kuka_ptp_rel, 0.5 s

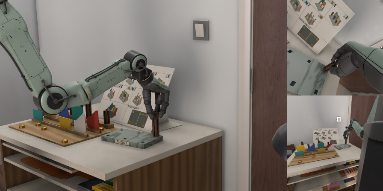R joints -25 17 95 12 -77 -20, 597 307 115, 2 -1 -100, 70 71 1, 20, tips 20 36 149, 31 75 150, 8 75 150, -14 52 67. Torso joints 731. Base. Camera 451 -1491 581, 6 98 -21, 100 -6 -4

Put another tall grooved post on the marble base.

PTP_REL {A1 -0.01, A2 0.26, A3 0.73, A4 -0.05, A5 -0.97, A6 0.21}
GRIP(29.8)
SET_thumb({thumb_x -0.2, thumb_y -1.7, thumb_z 0.0})
SET_index({index_x 0.0, index_y 2.2, index_z 0.0})
SET_middle({middle_x 0.0, middle_y 2.2, middle_z 0.0})
SET_ring({ring_x 0.0, ring_y -2.4, ring_z 10.3})
